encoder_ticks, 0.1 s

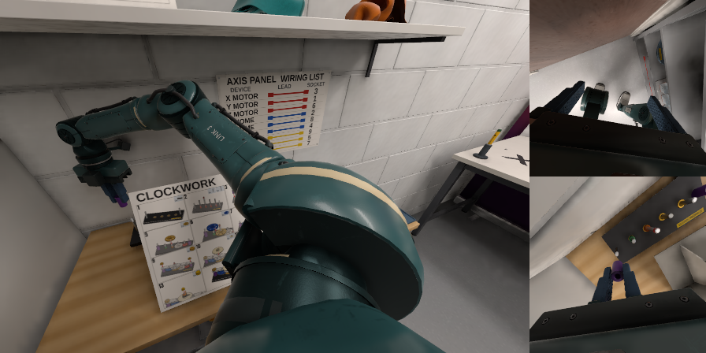R joints 109 33 -132 53 122 -76 83, 599 -352 945, 0 0 -100, -95 -30 0, 19. L joints 4 27 -48 114 18 -89 60, 292 112 665, 10 -6 -99, 13 -99 7, 110. Torso joints 366. Base. Head -72 34. Camera 56 -84 1312, 25 -78 -57, -95 -31 0
3287,2427,546,2656,3437,1183,2990,19,2091,2359,1503,3350,2255,1030,2734,110,366,0,0,2048,1227,2440

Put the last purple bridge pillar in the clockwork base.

3286,2427,547,2656,3436,1184,2991,0,2091,2359,1503,3350,2255,1030,2734,110,366,0,0,2048,1228,2440
